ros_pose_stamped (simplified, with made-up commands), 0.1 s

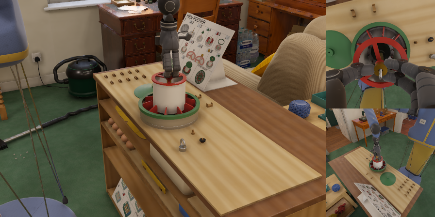R 641 -267 181, 0 1 -100, -24 -97 -1, 15, tips 0 -22 158, 15 16 159, -15 14 159. Base. Camera 66 -1439 706, 38 81 -46, 90 -43 -1
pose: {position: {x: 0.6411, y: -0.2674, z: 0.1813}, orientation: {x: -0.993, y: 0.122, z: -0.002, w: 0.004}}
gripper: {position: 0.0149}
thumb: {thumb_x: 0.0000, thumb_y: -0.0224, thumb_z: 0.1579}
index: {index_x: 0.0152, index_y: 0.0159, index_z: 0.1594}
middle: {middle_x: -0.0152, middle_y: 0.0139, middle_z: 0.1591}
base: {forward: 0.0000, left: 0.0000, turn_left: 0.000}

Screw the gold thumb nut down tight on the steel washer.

pose: {position: {x: 0.6420, y: -0.2684, z: 0.1819}, orientation: {x: -0.944, y: 0.330, z: 0.002, w: 0.005}}
gripper: {position: 0.0000}
thumb: {thumb_x: 0.0000, thumb_y: -0.0110, thumb_z: 0.1526}
index: {index_x: 0.0152, index_y: 0.0061, index_z: 0.1551}
middle: {middle_x: -0.0152, middle_y: 0.0052, middle_z: 0.1549}
